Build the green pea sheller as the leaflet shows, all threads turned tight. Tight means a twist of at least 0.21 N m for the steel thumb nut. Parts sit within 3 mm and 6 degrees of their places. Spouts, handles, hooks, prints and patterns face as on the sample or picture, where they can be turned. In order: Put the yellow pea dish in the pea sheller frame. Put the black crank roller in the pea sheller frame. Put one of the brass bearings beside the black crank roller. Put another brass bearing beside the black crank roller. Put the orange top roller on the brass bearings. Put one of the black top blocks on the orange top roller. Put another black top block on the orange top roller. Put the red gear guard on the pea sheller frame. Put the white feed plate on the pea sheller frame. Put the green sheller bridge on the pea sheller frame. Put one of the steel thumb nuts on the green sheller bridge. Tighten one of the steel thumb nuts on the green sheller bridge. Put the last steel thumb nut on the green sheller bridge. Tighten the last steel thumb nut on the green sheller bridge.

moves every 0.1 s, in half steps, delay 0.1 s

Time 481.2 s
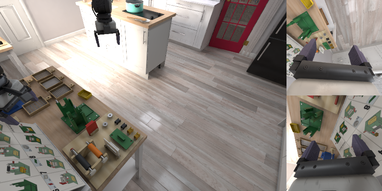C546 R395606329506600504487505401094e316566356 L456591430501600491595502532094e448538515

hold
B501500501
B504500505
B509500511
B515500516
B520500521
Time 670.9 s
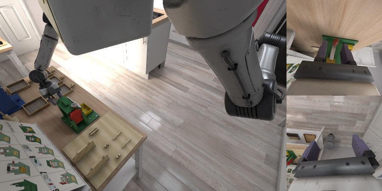C546 R619606379498600507591504459094e570566311 L377669391539586468563500578040e394565441

L516530488
L508520493
hold
L500502500
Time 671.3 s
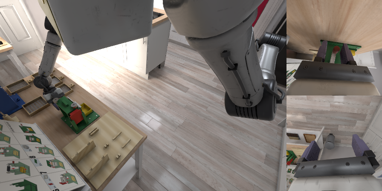C546 R619606379498600507591504459094e570566311 L380675389539587468563500578040e396569437

hold
L502500501500500500496
hold
hold
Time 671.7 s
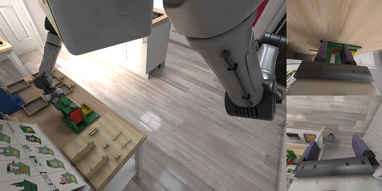C546 R619606379498600507591504459094e570566311 L380675389539587468563500578040e396569438

hold
L498500499500500500496
hold
L500500500500500500496
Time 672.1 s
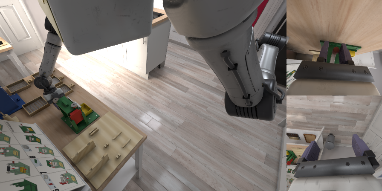C546 R619606379498600507591504459094e570566311 L380675389539587468563500578032e396569437

hold
L500500500500500500496
hold
L500500500500500500496
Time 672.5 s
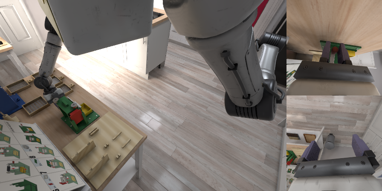C546 R619606379498600507591504459094e570566311 L380675389539587468563500578024e396569437

hold
L500500500500500500496
hold
L500500500500500500496
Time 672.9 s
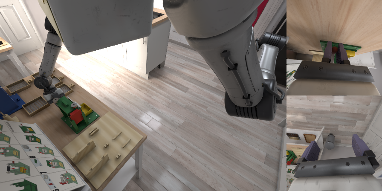C546 R619606379498600507591504459094e570566311 L380675389539587468563500578017e396569437

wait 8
L497500501
hold
hold
hold
L500500500500500500517
hold
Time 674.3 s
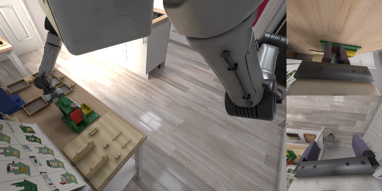C546 R619606379498600507591504459094e570566311 L380675389539587468563500578017e396569437

hold
hold
hold
hold
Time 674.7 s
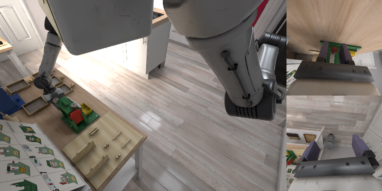C546 R619606379498600507591504459094e570566311 L380675389539587468563500578034e396569437

L496494503
L494484506e501494514
L487470511
L482454515
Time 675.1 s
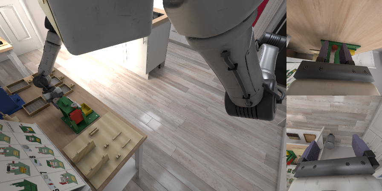C546 R619606379498600507591504459094e570566311 L378672390539587468563500578034e395567440

L477440517500500500540
L479428518500500500540
L485418515500500500540
L489408512498500499540
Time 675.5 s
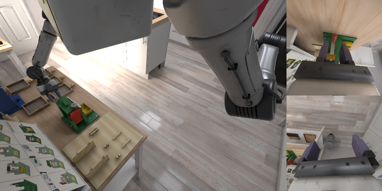C546 R619606379498600507591504459094e570566311 L374657394538587469563500578034e391556451

L491406509499500497540
L492410507501500498540
L493428505500500500540
L495452504498500499537
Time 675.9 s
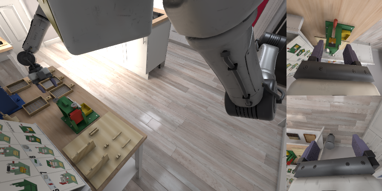C546 R619606379498600507591505459094e570566311 L372638396538587469563500578067e387543460

L497474501e489476508
hold
L498498499
hold
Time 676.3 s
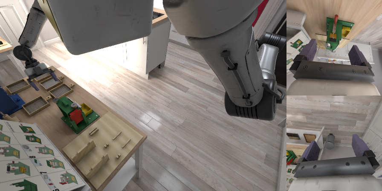C546 R619606379498600507591505459094e570566311 L372635396539586468563500578094e385539461

hold
hold
hold
hold
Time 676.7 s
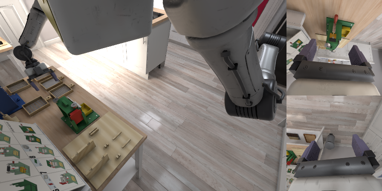C546 R619606379498600507591504459094e570566311 L372635396539586468563500578094e385539461

hold
hold
hold
hold
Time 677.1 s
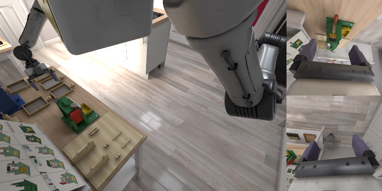C546 R619606379498600507591504459094e570566311 L372635396539586468563500578094e385539461

done
